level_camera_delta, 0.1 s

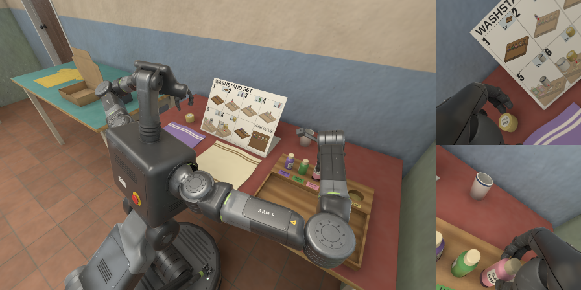R 398 598 583, 0 100 1, 70 0 72, 26, tips 15 25 124, 24 66 126, 5 65 125, -10 43 56, -22 42 51. L -188 539 982, 0 100 0, -70 0 -72, 57, tips 15 -11 124, 24 -83 125, 6 -83 126, -10 -40 66, -22 -39 59. Base. Camera 707, -1 64 77, 100 2 0

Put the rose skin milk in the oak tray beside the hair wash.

R501509500500500500485t502520494i499489497m501492496r500500500l501499500 L500500500500500500501t500500500i500500500m500500500r500500499l501499499 B500500500
